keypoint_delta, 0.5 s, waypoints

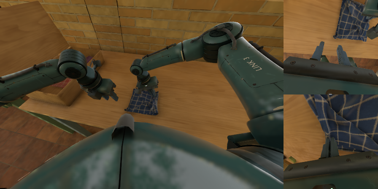R 74 459 356, 45 89 -10, -87 46 17, 2. L -140 353 256, 21 96 17, 96 -17 -24, 39. Base. Head -8 52. Camera 494, 0 79 62, 100 0 0

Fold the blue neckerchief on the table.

R482525507531476494543477492 L500500500 B500500500
